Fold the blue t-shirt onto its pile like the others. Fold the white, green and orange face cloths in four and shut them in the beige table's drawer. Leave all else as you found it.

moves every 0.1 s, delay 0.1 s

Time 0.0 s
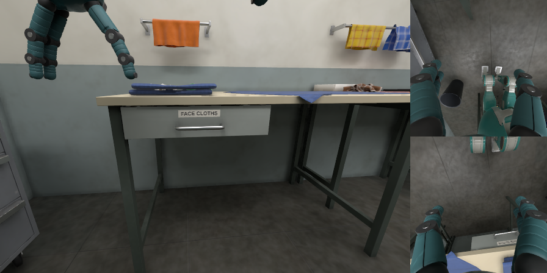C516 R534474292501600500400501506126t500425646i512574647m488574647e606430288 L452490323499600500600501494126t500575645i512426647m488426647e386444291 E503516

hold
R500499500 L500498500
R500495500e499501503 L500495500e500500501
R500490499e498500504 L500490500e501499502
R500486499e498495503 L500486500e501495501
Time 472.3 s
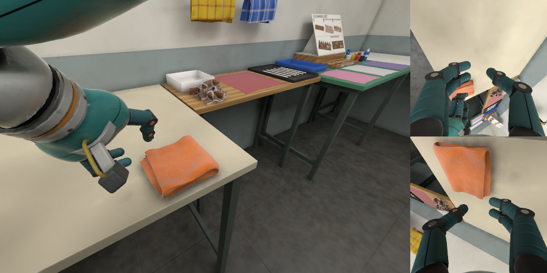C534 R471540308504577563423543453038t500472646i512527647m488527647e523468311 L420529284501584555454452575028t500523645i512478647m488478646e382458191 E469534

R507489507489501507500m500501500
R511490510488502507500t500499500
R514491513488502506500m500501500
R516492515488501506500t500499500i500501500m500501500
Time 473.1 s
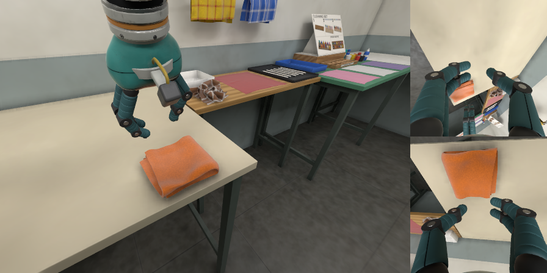C534 R482533317489594533415509448042t500470646i512529647m488529647e555461321 L420529284501584555454452575028t500523645i512478647m488478646e382458191 E469534

R519500515488500505500
R519500515488499504500t500499500i500502500m500501500
R519503515488499503500
R519505515488499503500
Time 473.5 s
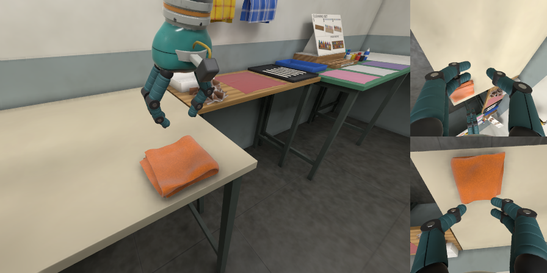C534 R491533323482597515415493447045t500469646i512530647m488530647e572460321 L420529284501584555454452575028t500523645i512478647m488478646e382458191 E469534

R519507515489499503500
R519508515489499503500t500499500m500501500
R518509514489499503500
R517510513490499502500
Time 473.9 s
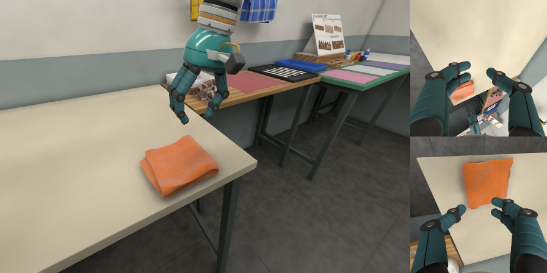C534 R499536329477597498417480448046t500468646i512531647m488531647e583462319 L420529284501584555454452575028t500523645i512478647m488478646e382458191 E469534

R515510511492499502500
R512508509494499502500m500501500
R509506506496500501500
R506504503497500500500
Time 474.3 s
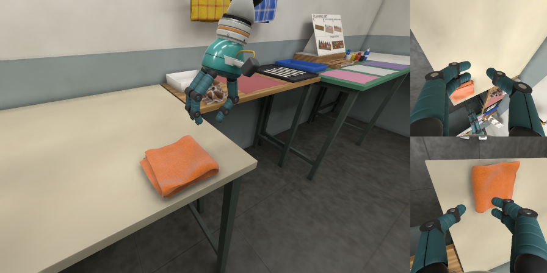C534 R505540333475596486418471450047t500468646i512531647m488532647e588465318 L420529284501584555454452575028t500523645i512478647m488478646e382458191 E469534

hold
hold
hold
R498504499
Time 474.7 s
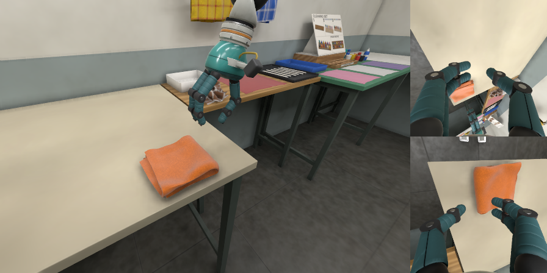C534 R506540333475595484418470451047t500468646i512531647m488532647e589466318 L420529284501584555454452575028t500523645i512478647m488478646e382458191 E469534

R497508498
R496512497
R495514496
R494516496500501500500e493505502
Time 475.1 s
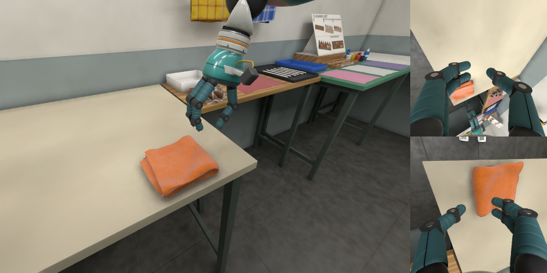C534 R505544332475596484418470451047t500468646i512531647m488532647e587468318 L420529284501584555454452575028t500523645i512478647m488478646e382458191 E469534

R494517495
R494516495
R495517496500501500500
R495517497
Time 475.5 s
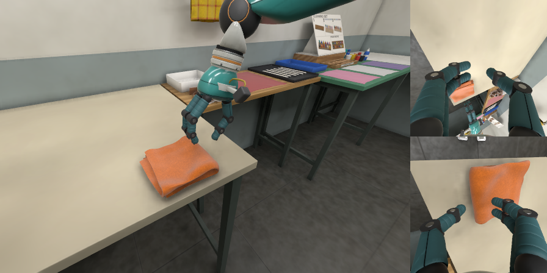C534 R502552330475596485418470451047t500468646i512531647m488532647e584471319 L420529284501584555454452575028t500523645i512478647m488478646e382458192 E469534

R496517498
R498515498
R499512499
R499508499
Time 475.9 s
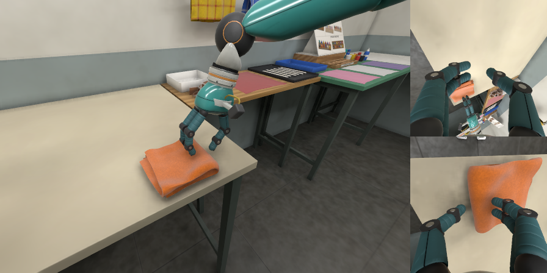C534 R501559329475596485417470452047t500468646i512531647m488532647e582475319 L420529284501584555454452575028t500523645i512478647m488478646e382458191 E469534

R499506499
R500503500
hold
Rt500499500
hold
Rt500501500i500499500m500499500
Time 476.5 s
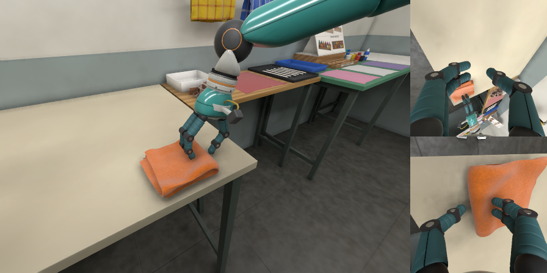C534 R500560329475596485417470452046t500468646i512531647m488532647e581477319 L420529284501584555454452575028t500523645i512478647m488478646e382458191 E469534

R500501500499500502500m500498500
R499500500498500504500t500503500i500497500m500496500
R498500499498500504500t500505499i500495499m500496499
R498501499498500504500t500511497i500490498m500492498
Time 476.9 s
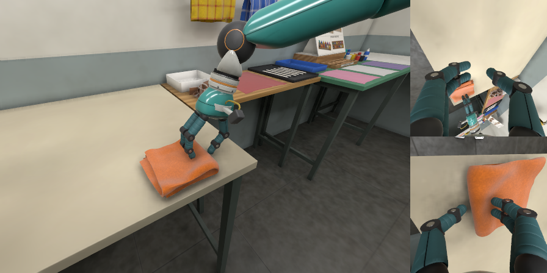C534 R500560329472594483418467452043t500470646i512530647m488530647e582477319 L420529284501584555454452575028t500523645i512478647m488478646e382458192 E469534

R498500500497500505500t500519494i500485496m500486496
R499500499497500505500t500518494i500485496m500486496
R499500499498500504500t500520493i500483495m500483496
R498500499498500504500t500511497i500488497
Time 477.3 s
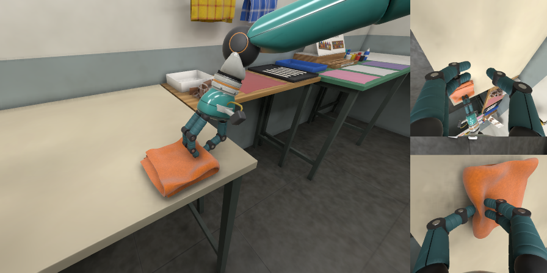C534 R499561328465592480421460454011t500488640i512516644m488517643e584479318 L420529284501584555454452575028t500523645i512478647m488478646e382458191 E469534

R498501499498500504500t500505500i500493499m500493500
R499501500497500504500t500503501i500495500m500495500
R499501500497500504500t500502501m500497500
R499501499498500504500
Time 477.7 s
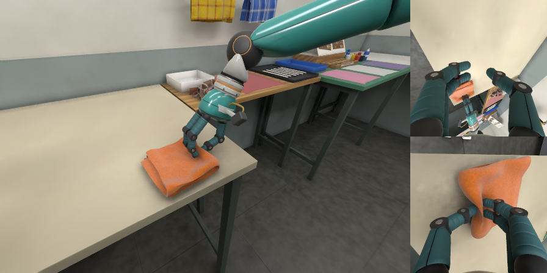C534 R498561328460588476424453456008t500489642i512514645m488515645e586481317 L420529284501584555454452575028t500523645i512478647m488478646e382458191 E469534

R498502498498500504500t500502500i500495499m500496499
R497503498498500504500t500503500i500494499m500495499
R497503498497500505500t500508497i500491497m500491497
R498503499498500504500t500511495i500488495m500489496
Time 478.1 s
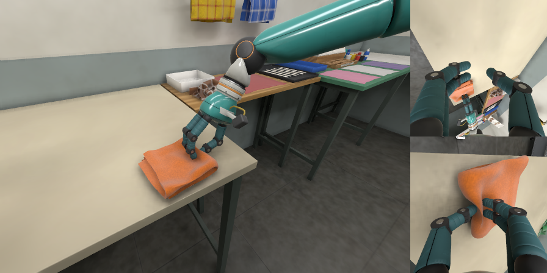C534 R497561327454585473427447457008t500489643i512514646m488514645e587483316 L420529284501584555454452575028t500523645i512478647m488478646e382458191 E469534

R498502499498500503500t500517492i500484493m500485494
R498501499
R499502499t500515493
hold
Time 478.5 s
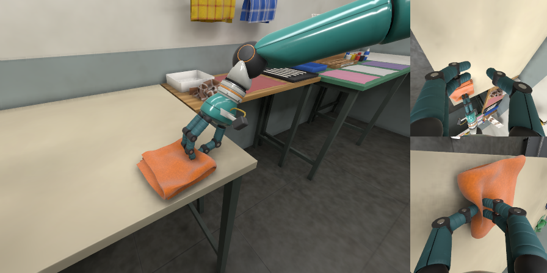C534 R496562327451582471429443458005t500491642i512513646m488513645e588485315 L420529284501584555454452575028t500523645i512478647m488478646e382458192 E469534

Rt500519489i500480491m500482492
Rt500520489i500479491m500481492
hold
Rt500521489
Rt500521488m500480491
Ri500479490
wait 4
R500497499501500498500e499492502
R499491498502500497500
R497484498503500496500
R496480497503500495500
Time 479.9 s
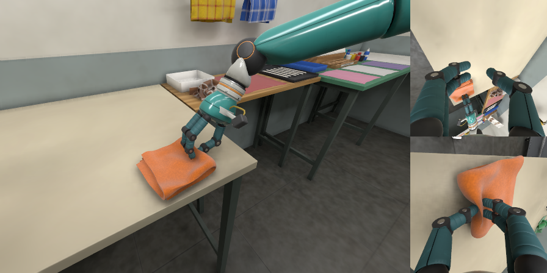C534 R496560327453584473428445458005t500491642i512513646m488513645e588483316 L420529284501584555454452575028t500523645i512478647m488478646e382458191 E469534

R495477497503500494500
R494478496503500494500
R493479494503500494500
R492480493503500494500
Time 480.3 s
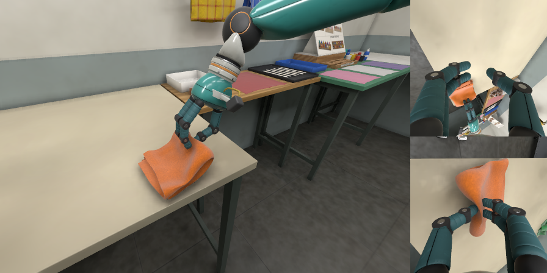C534 R494551325460589477423454455005t500491643i512513646m488512645e585476318 L420529284501584555454452575028t500523645i512478647m488478646e382458191 E469534

R492480493503500494500
R492480493503500494500
R492479493503500494500e486483504
R492479492503500494500e485482504
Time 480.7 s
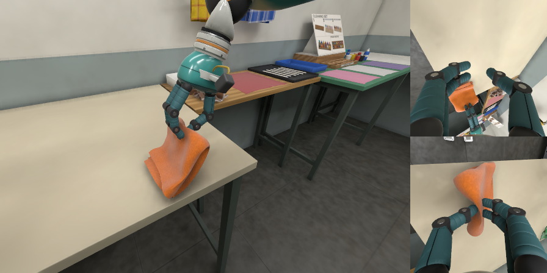C534 R491542323468593482419463454005t500490643i512512645m488512645e581470320 L420529284501584555454452575028t500523645i512478647m488478646e382458191 E469534

R493479493504500494500
R494480494504499493500t500522487
R496479495503499493500
R498478495503499494500
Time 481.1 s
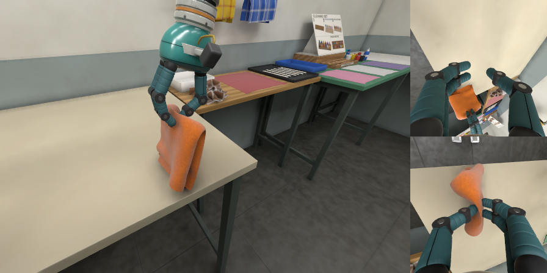C534 R488533320477597487417474451005t500490643i512512645m488512645e575462321 L420529284501584555454452575028t500523645i512478647m488478646e382458192 E469534

R499478495503499495500
R499479495503499494500
R500482496503499495500
R500486497502500496500
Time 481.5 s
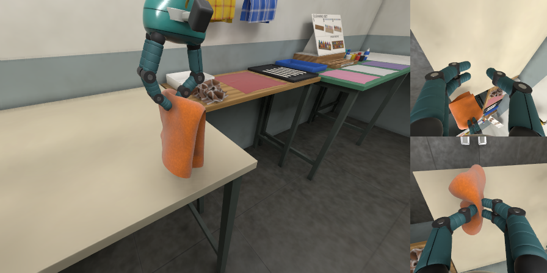C534 R488523318486599491415484449005t500490643i512512645m488511645e570456321 L420529284501584555454452575028t500523645i512478647m488478646e382458191 E469534

R501490498502500496500t500523487
R500493498
R500496499
R500499500500500499500i500480491
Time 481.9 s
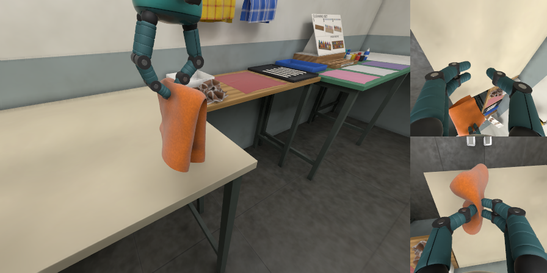C534 R488518317491599494415489449005t500490643i512512645m488511645e568453321 L420529284501584555454452575028t500523645i512478647m488478646e382458191 E469534

R500500500
hold
hold
hold
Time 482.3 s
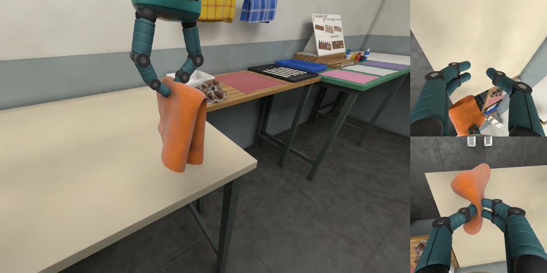C534 R488518317492600494415490449005t500490643i512511645m488511645e567453321 L420529284501584555454452575028t500523645i512478647m488478646e382458191 E469534

hold
hold
hold
hold
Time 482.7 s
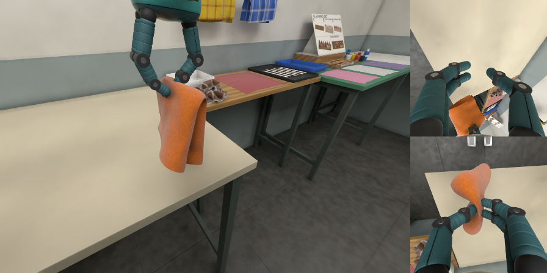C534 R488518317492600494415490449005t500490643i512511645m488511645e567453321 L420529284501584555454452575028t500523645i512478647m488478646e382458191 E469534

hold
hold
hold
hold
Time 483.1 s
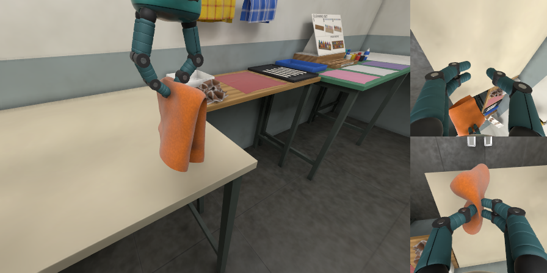C534 R488518317492600494415490449005t500490643i512511645m488511645e567453321 L420529284501584555454452575028t500523645i512478647m488478646e382458191 E469534

hold
hold
hold
hold
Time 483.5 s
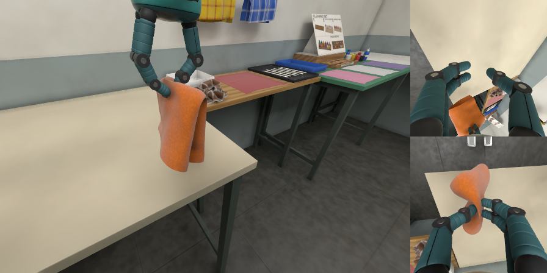C534 R488518317492600494415490449005t500490643i512511645m488511645e567453321 L420529284501584555454452575028t500523645i512478647m488478646e382458191 E469534

hold
hold
hold
hold
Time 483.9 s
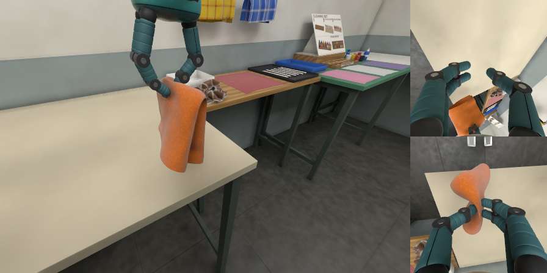C534 R488518317492600494415490449005t500490643i512511645m488511645e567453321 L420529284501584555454452575028t500523645i512478647m488478646e382458191 E469534

hold
hold
hold
hold
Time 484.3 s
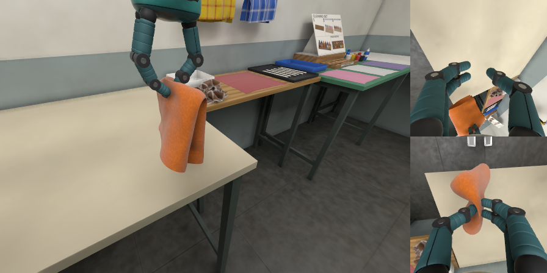C534 R488518317492600494415490449005t500490643i512511645m488511645e567453321 L420529284501584555454452575028t500523645i512478647m488478646e382458191 E469534

hold
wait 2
B499501500
B498503500
B497506500
